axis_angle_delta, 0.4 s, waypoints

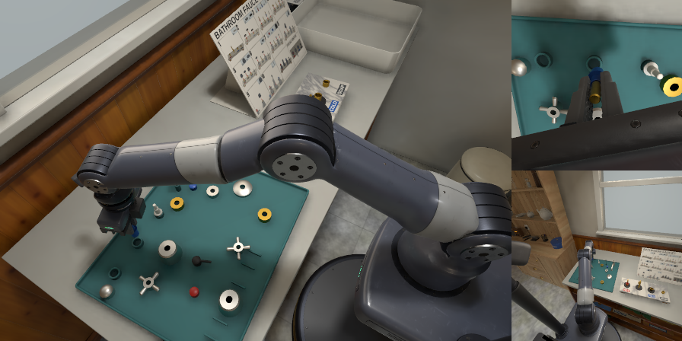R 674 276 96, 13 7 -99, 42 -91 -1, 12. Base. Camera 250 404 749, 31 -50 -81, -86 -51 -2

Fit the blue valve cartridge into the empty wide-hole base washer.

position: -2.6 -9.2 4.3; rotation: -0.21 0.28 -0.94 0.5; gripper: 0.0
base: 0.0 0.0 0.0
